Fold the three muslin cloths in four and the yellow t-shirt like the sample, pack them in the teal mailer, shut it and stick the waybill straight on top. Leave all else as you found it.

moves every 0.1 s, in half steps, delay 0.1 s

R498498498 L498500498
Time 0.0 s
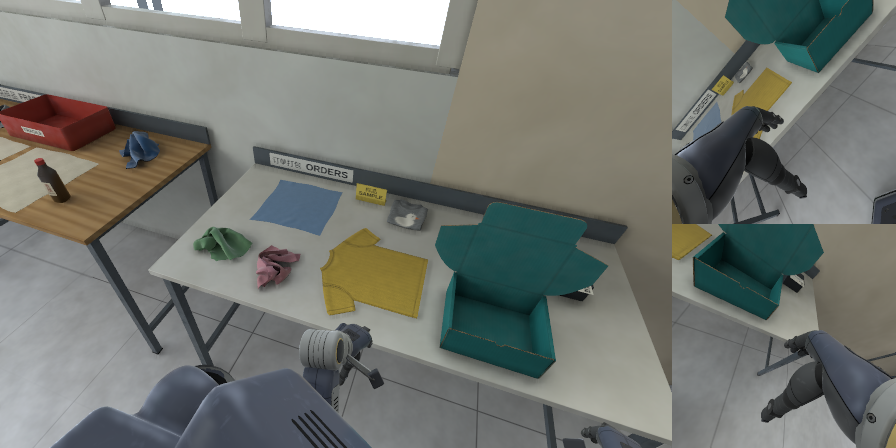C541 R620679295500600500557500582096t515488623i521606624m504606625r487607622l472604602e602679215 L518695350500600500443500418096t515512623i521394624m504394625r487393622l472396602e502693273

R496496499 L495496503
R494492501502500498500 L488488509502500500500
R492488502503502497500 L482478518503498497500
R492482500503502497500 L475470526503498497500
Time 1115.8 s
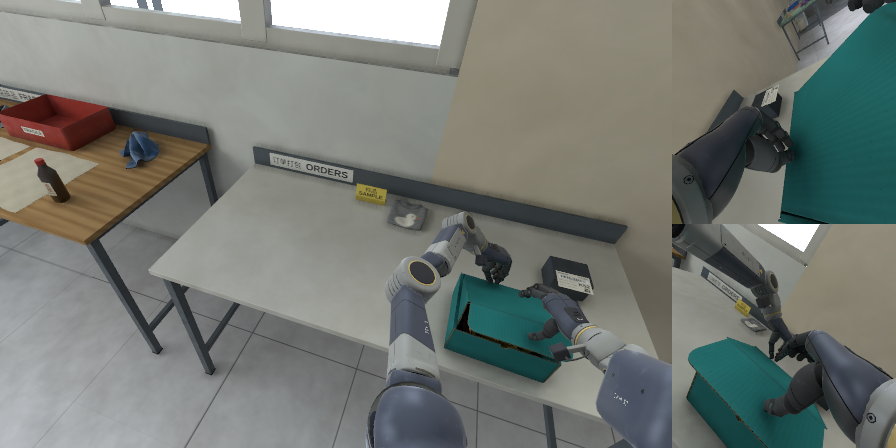C541 R622671369486587546500453588081t516499624i521595625m504594625r487595622l472595607e678688284 L626695417518598492402517497003t515462625i521444626m504444625r487444622l473441609e544639363

R501512504e502504491
R503512503t499501500e498506492
R503512503e496508491
R501512504t499501500e496508493
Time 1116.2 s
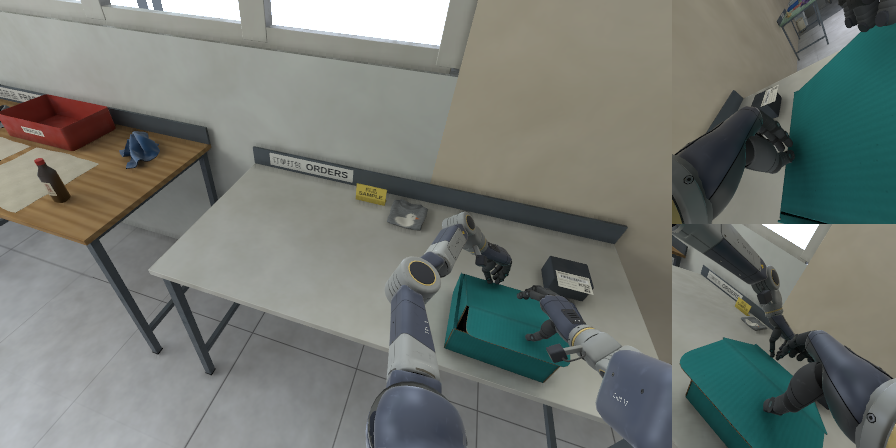C541 R623675370486588546500453588081t516499624i521595625m504594625r487595622l472595607e678689282 L626695417518598492402517497003t516463625i521444626m504444625r487444622l473441609e544639363

R501512506t499501500e496506493 Lt502503501
R501512506e496506493 Lt501503501
R501510506e497504495
R501510506e497504497
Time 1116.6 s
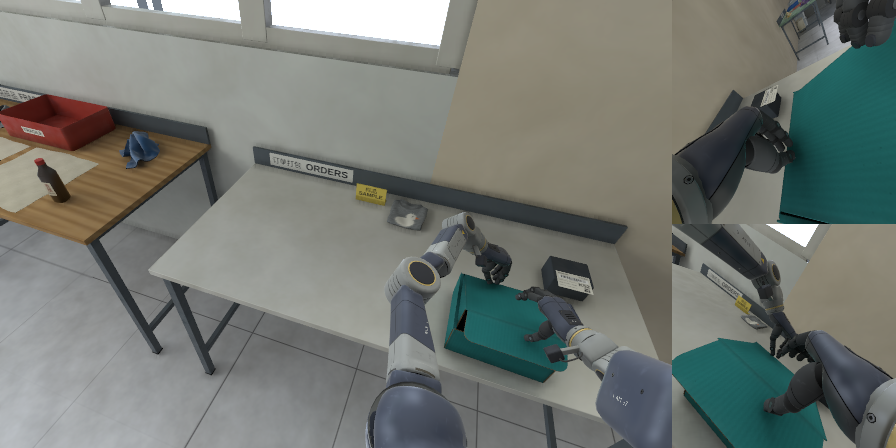C541 R623677371486588546500453588081t515499624i521595625m504594625r487595622l472595607e677690280 L626695417518598492402517497004t516463625i521444626m504444625r487444622l473441609e544639363

R501506504t499502500e499504496 Lt500502500
R500504502e500502498
Lt500501500
hold
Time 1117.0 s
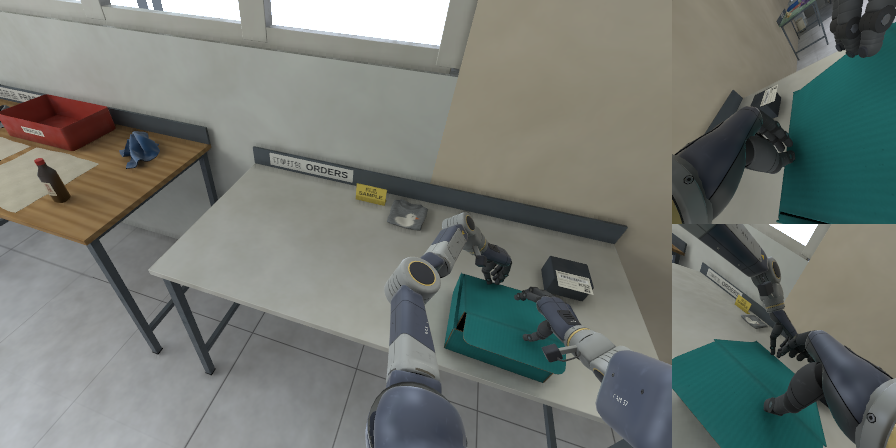C541 R623679372486588546500453588080t515499624i521595625m504594625r487595622l472595607e677691280 L626696416518598492402517497005t516464625i521444626m504444625r487444622l473441609e544639363

Lt499500500
hold
Rt499506500i500494500m500496500r500496500l500496502 Lt499499500
R498492500m500495500
R498484500500498500500t500506500i500494500r500496500l500496502 Lt500498500
R498474498500496498500t500505500i500494500m500495500r500495500l500495501
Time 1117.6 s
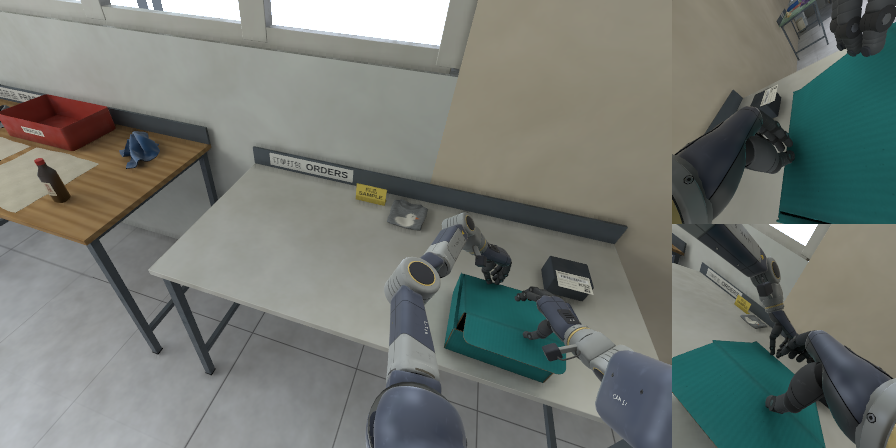C541 R623677373486588546499453588070t515505624i521589625m504590625r487591622l472591608e678690281 L626696417518598492402517497004t515463625i521444626m504444625r487444622l473441609e544639363

R499466496498496498500t500505500i500494500m500495500l500494501
R499462496498496498500t500505500i500494500m500495500r500495500l500496500
R500460498497494497500t500505500i500494500m500495500r500495500l500501499
R498466498497492497500t500505500i500495500m500495500r500495500l499503498
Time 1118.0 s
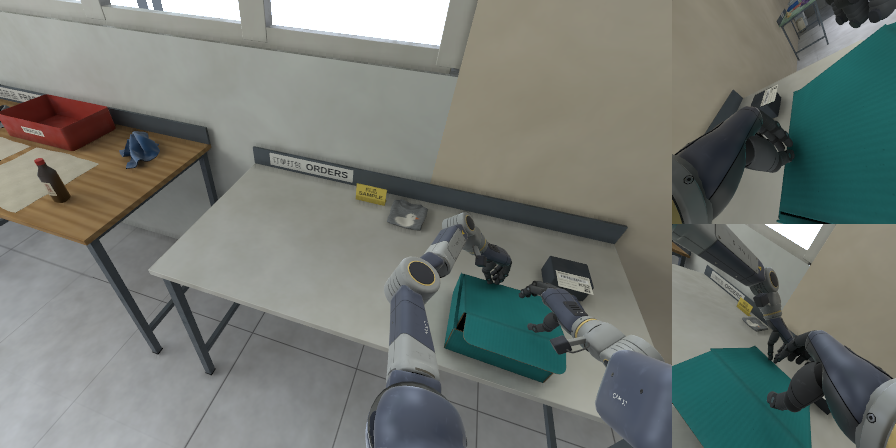C541 R624670373486588544496455589059t515510624i521583625m504585625r487587622l473582611e680685285 L626696417518598492402517497003t516462625i521444626m504444625r487444622l473441609e544639363

R498474498497492497500t500504500i500495500m500495500r500495500l499504498
R499480496497490497500t500504500i500495500m500495500r500495500l499503498
R500484492495486497500t500504500i500495500m500495500r500495500l499503498e517476502
R501488487495484497500t500504500i500496500m500495500r500495500l499508498e520476496
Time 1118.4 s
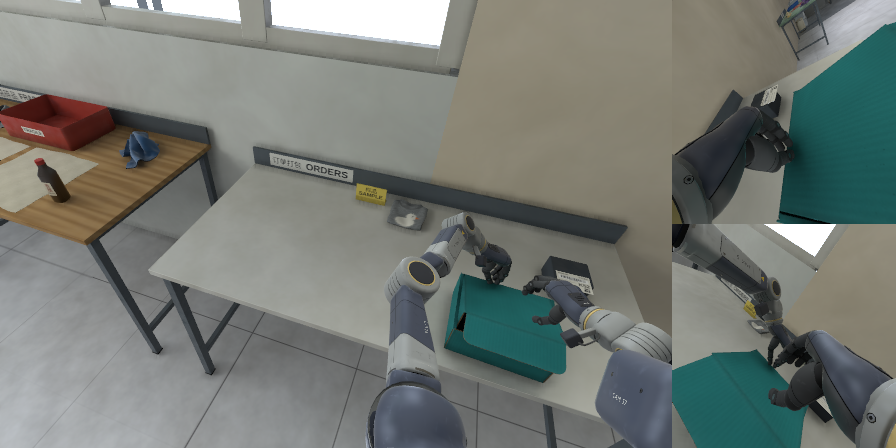C541 R623665372485590541488457590048t515515624i521576625m504579626r487580622l473582611e683679289 L626696417518598492402517497003t516462625i521444626m504444625r487444622l473441609e544639363

R502488483497484495500t500504500i500496500m500495500r500495500e517482494
R502488479497484495500t500504500i500496500m500495500r500495500
R501488475495482497500t500504500i500496500m500495500r500495500
R500490471495482497500t500504500i500496500m500495500r500495500
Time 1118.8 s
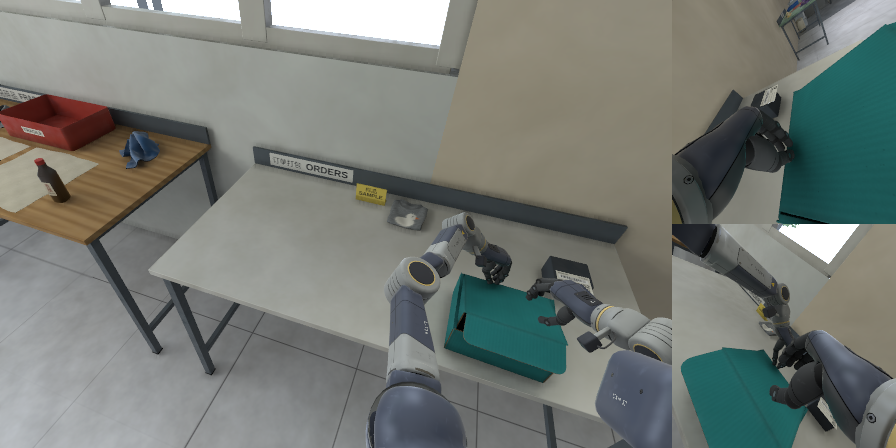C541 R624663368483592535474461588036t515520624i521571625m504572626r488573622l472590609e687674287 L626696417518598492402517497003t516462625i521444626m504444625r487444622l473441609e544639363

R499492469495484495500t500504500i500496500m500495500r500495500
R499492469495484495500t500504500i500496500m500494500r500495500
R497494470495484497500t500504500i500496500m500494500r500494500
R497496470495484497500t500504500i500496500m500494500r500494500
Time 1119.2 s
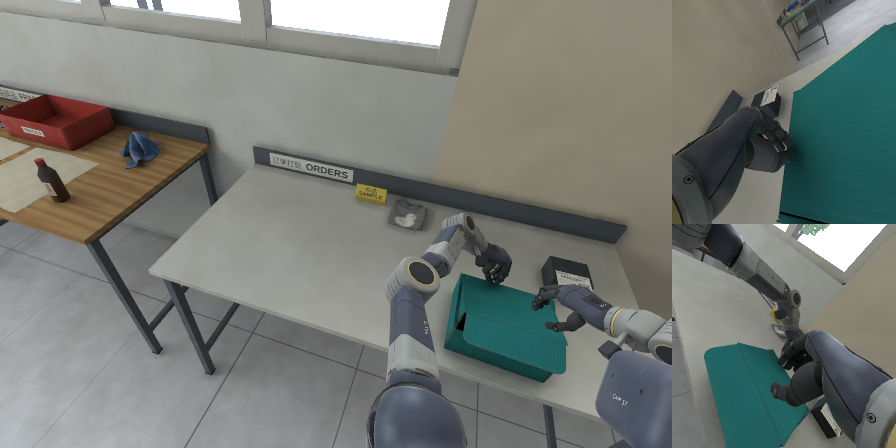C541 R624661362482594530463465586028t515524624i521566625m504566626r488568622l472590609e689673286 L626696417518598492402517497003t516462625i521444626m504444625r487444622l473441609e544639363

R498496472495482495500t500504500i500496500m500494500r500494500
R496496472497482495500t500504500i500496500m500494500r500494500
R494498475497484495500t500504500i500496500m500494500r500494500
R494502473497484495500t500504500i500496500r500495500
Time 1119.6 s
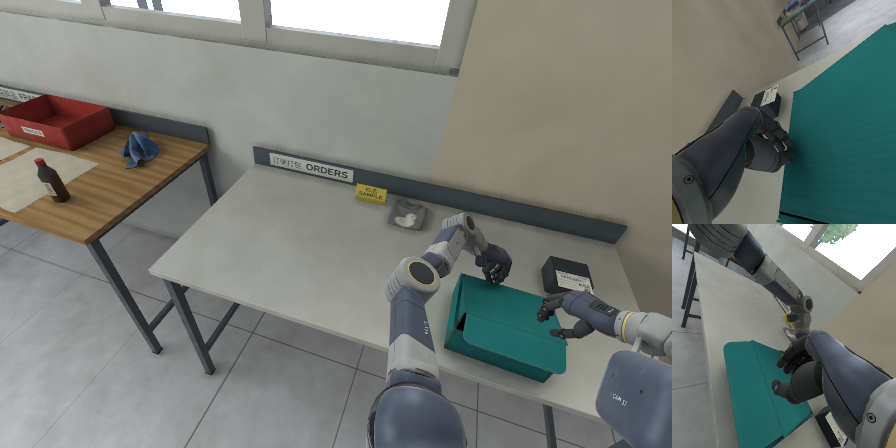C541 R624661356482595525451469581017t515528624i521562625m504559626r488561622l472590609e691672284 L626696417518598492402517497003t516462625i521444626m504444625r487444622l473441609e544639363

R494506473497484495500t500504500i500496500e506498489
R494508471499484496500t500504500i500496500e505502485
R491508469499482496500t500504500
R491510469497482495500t500504500
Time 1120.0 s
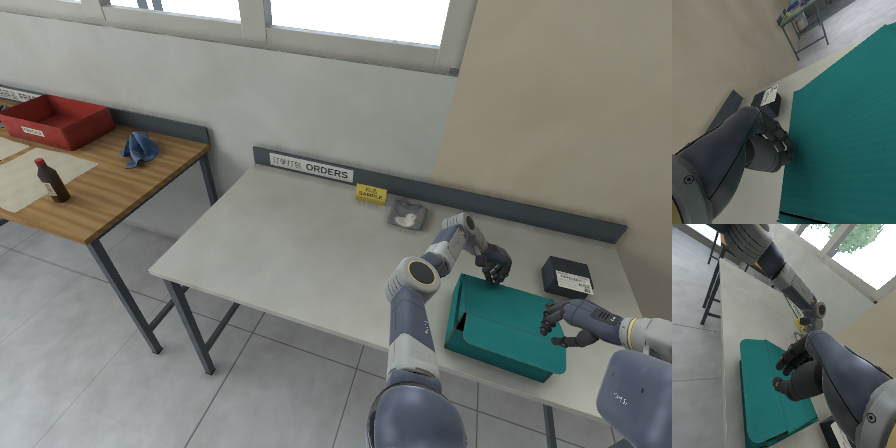C541 R622663350482596522440472575008t515533624i521557625m504556626r488557622l472590609e692672282 L626696417518598492402517497003t516462625i521444626m504444625r487444622l473441609e544639363

R491512469497484495500t500504500
R491514469499484494500t500503499i500498499m500499499
R492516471499484494500t500502500i501500500m500500499l500497500
R492516473499484494500t500503499i500499500m500499499l500489500
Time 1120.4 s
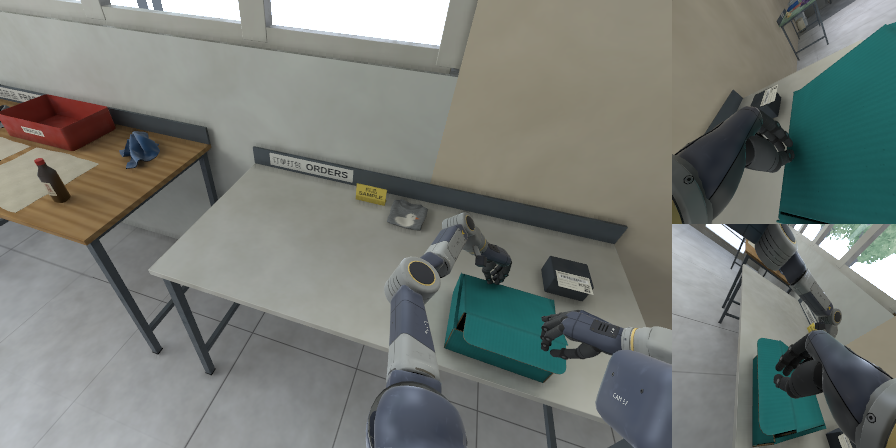C541 R621666342484597518429476566003t515538624i521555625m504555625r488557622l472589609e691674279 L626696417518598492402517497003t516462625i521444626m504444625r487444622l473441609e544639363

R492518473497482495500t500506498i500497499m500499499l500481500
R493518477497482497500t501511496i499494498m500497499l500477500
R491518479499484496500t501509497l500479500
R492520481499486494500
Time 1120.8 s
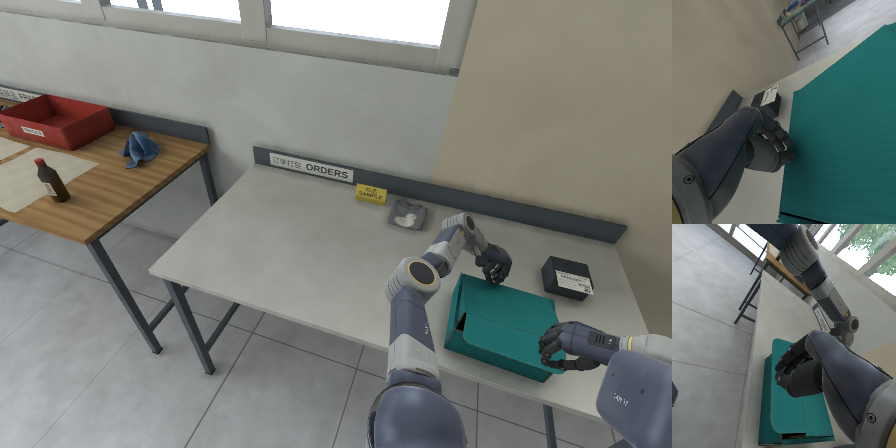C541 R619670338485598515420480557000t515543622i521553624m504553624r488557622l472565610e691676278 L626696417518598492402517497003t516462625i521444626m504444625r487444622l473441609e544639363

R490522484499488494500t500497501i501500500m500502501
R489526486499490496500t500494502i500502501m500503502
R487530488499492496500i500502501
R486534491499492496500
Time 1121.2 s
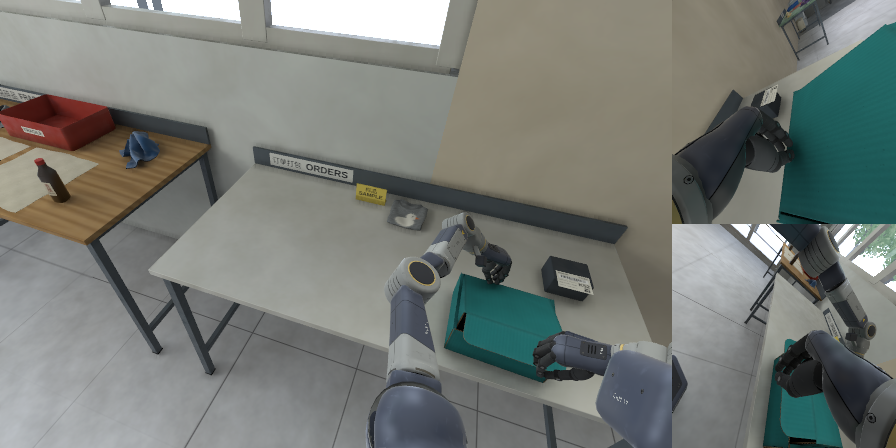C541 R618675335487598513416483551000t515540623i521555625m504555625r488557622l472558609e690678277 L626696417518598492402517497003t516462625i521444626m504444625r487444622l473441609e544639363

R484534493499490496500e492516493
R484532493500492498500e494512491
R489530494500494498500
R491524496500494498500
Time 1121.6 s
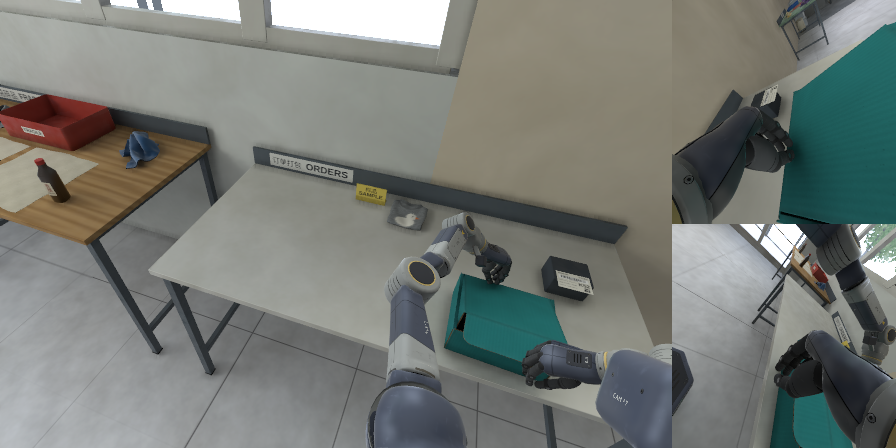C541 R615684333489599511412485545003t515538624i521556626m504556626r488557622l472558609e687683274 L626696417518598492402517497003t516462625i521444626m504444625r487444622l473441609e544639363

R493516497500496498500
R496508499
hold
hold
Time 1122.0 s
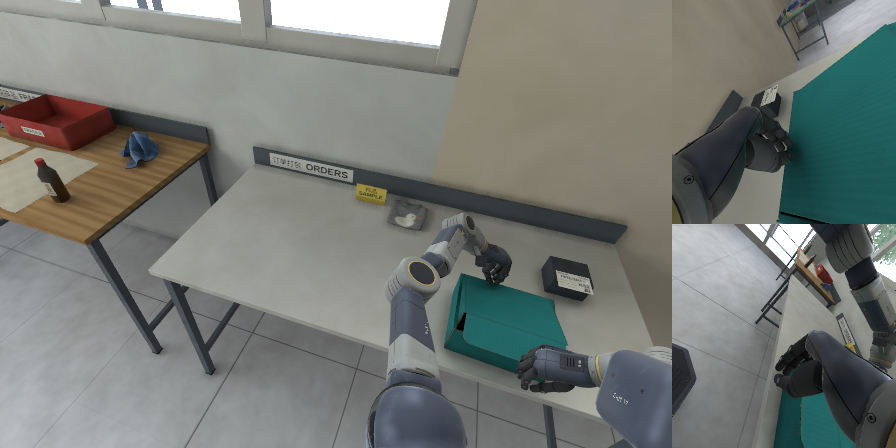C541 R614686333490599511411486543003t515538624i521556626m504556626r488557622l472558609e686684274 L626696417518598492402517497003t516462625i521444626m504444625r487444622l473441609e544639363

R494502499
R490508502 L497500497
R485516505500498498500
R479520509 L497502497
R477520509502498498500
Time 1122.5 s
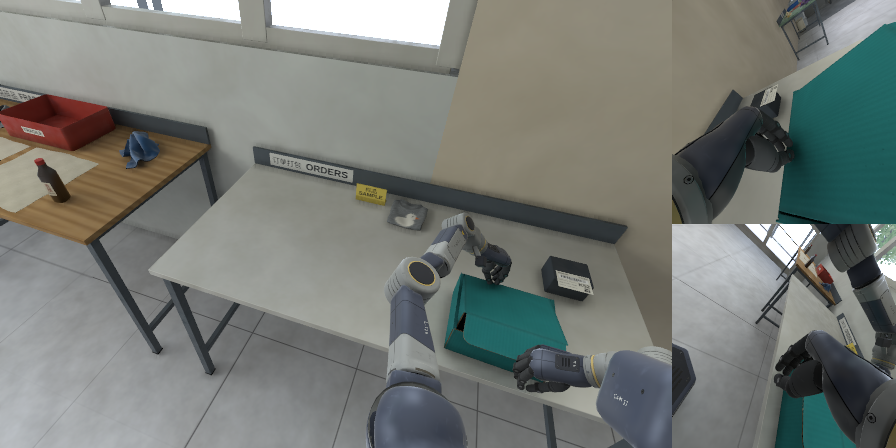C541 R612689335490599510411487543003t515538624i521556626m504556626r488557622l472558609e685685276 L626696417518598492402517497002t516462625i521444626m504444625r487444622l473441609e544639363

R477522509 L499502496
R479522509502498498500 L499504496t499501499
R479522507
R479522509500498498500 L499506496
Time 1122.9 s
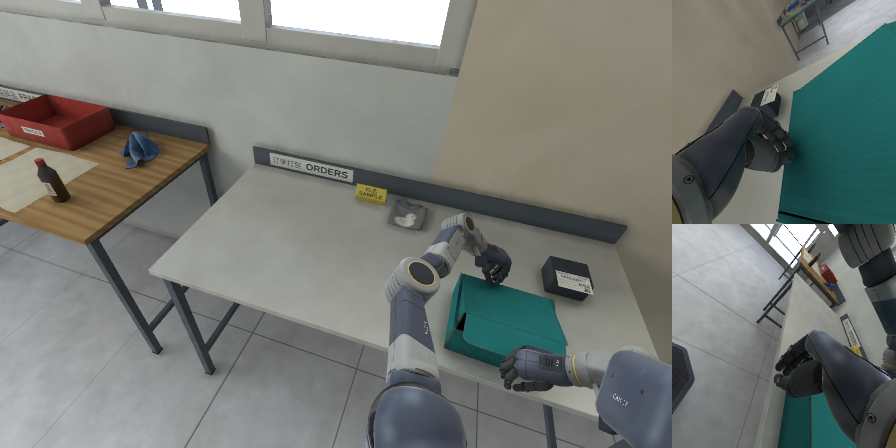C541 R608693337492599511410488542003t515538624i521556626m504556626r488557622l472558609e683686277 L626696417518598492402517497002t516461624i521444626m504444625r487444622l473441609e544639363

R479520509 Lt499502500
R483516506500500498500 L499506496
R489510505502500498500 Lt499503501
R495506505 Lt499503502
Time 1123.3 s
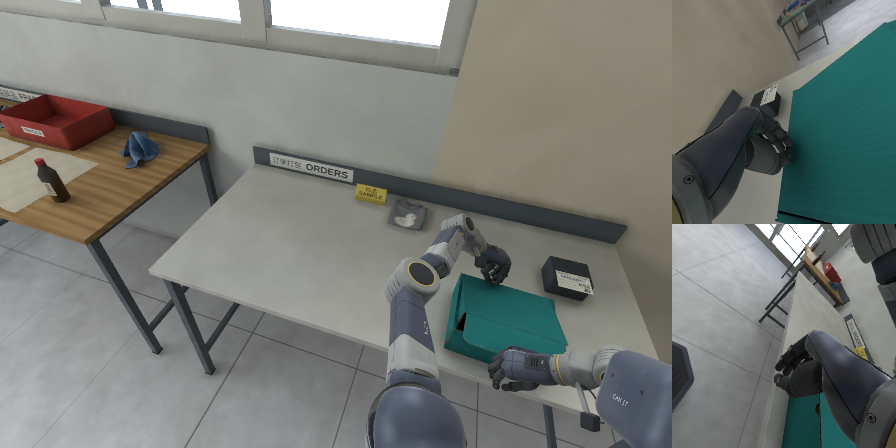C541 R603698339493599510409489541003t515538624i521556626m504556626r488557622l472558609e681687280 L626696417518598492402518497001t515461623i521444626m504444625r487444622l473441609e544640363

R499502506 Lt499504502
R504500507
R505498511
R505498513 L500504498t499505501
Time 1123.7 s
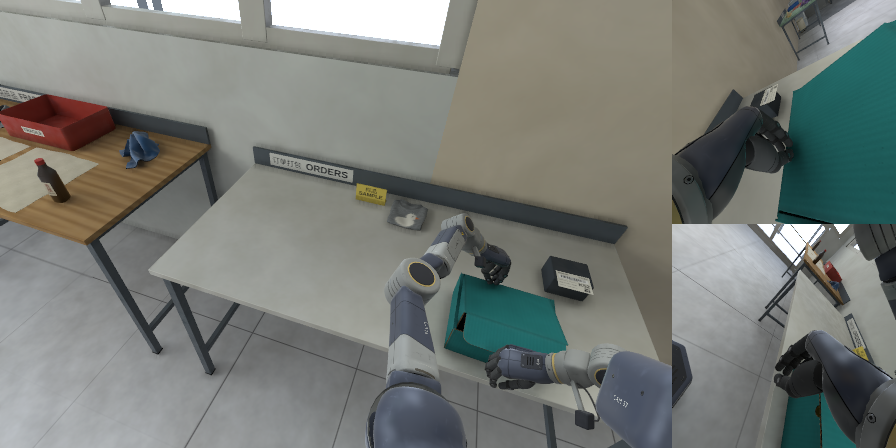C541 R603698340493599511409490541003t515538624i521556626m504556626r488557622l472558609e681687281 L626696417518598492402518497001t515461624i521444626m504444625r487444622l473441609e544640363

R506498517 Lt499505502
R508500519l498501500 L499502496t500506502
R508500519
R507500521 L499504496t501507502
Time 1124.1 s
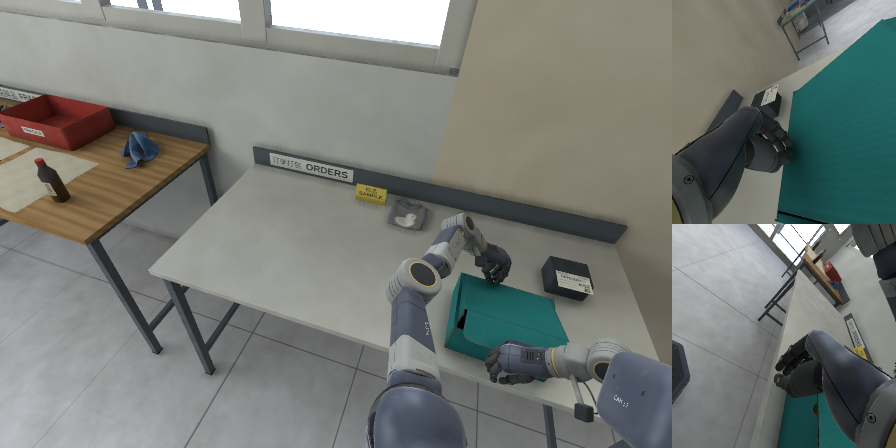C541 R604698344493599511409490540003t515538624i521556626m504556626r488557622l475558609e681686283 L626696417518598492402518497001t513460624i521444626m504444625r487444622l473441609e545640363

R507498521l496501500 L499504496t502507502
R509498521l495502500 L499504494
R509498521e504488509 L497504495t503507501
R507500521l494502501e505488511 L497504495t504508501
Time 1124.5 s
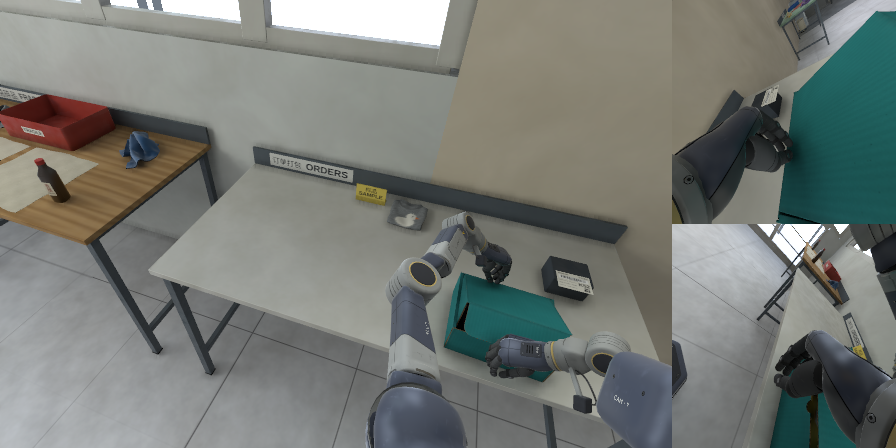C541 R606698347494599511409490540003t515538624i521556626m504556626r488557622l475558609e681685284 L626695417518598492402518497001t513461624i521444626m504444625r487444622l473441609e545639363

R507500521l494501501
R506498519 L499502494
R505498515l494501501 Lt505509503
R505500511
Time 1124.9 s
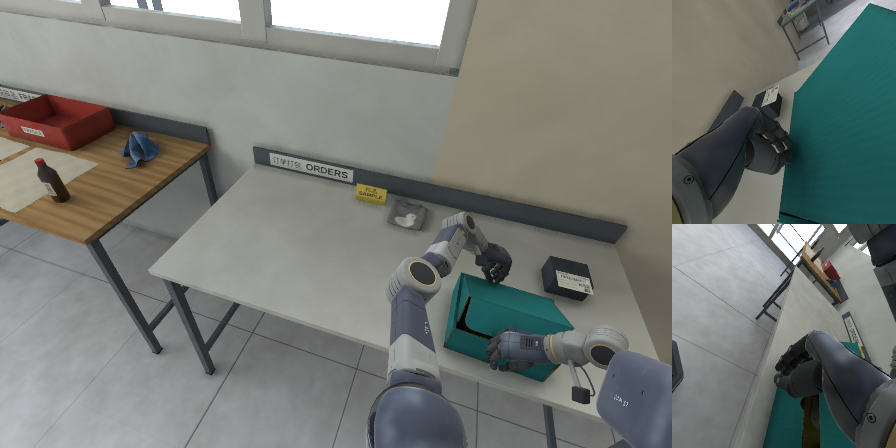C541 R607698351494599511409490540003t515538624i521556626m504556626r488557622l473558609e681683286 L626695417518598492402518497002t513461623i521444626m504444625r487444622l473441609e545639363

R504500509 Lt506509503
Rl496500500
hold
Lt507509502
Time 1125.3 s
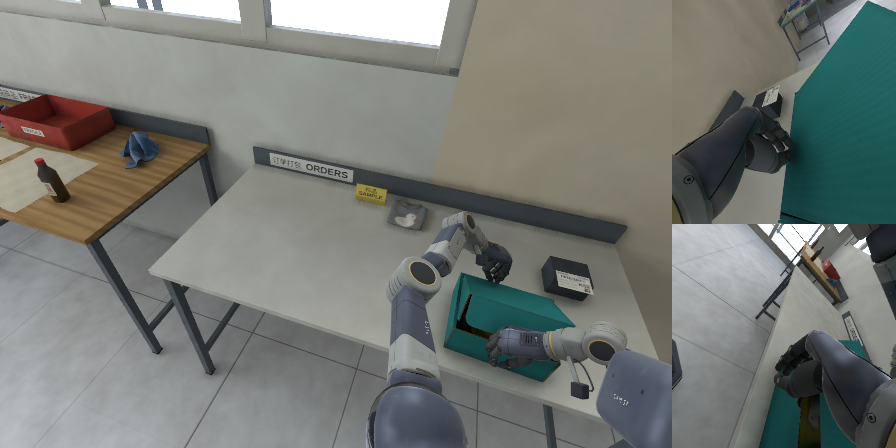C541 R608698353494599511409490540003t515538624i521556626m504556626r488557622l472559610e681683287 L626695417518598493402518496002t513461624i521444626m504444625r487444622l473441609e545639363

Rl496499499
hold
R503498503 L496504491t506509502
R503498505
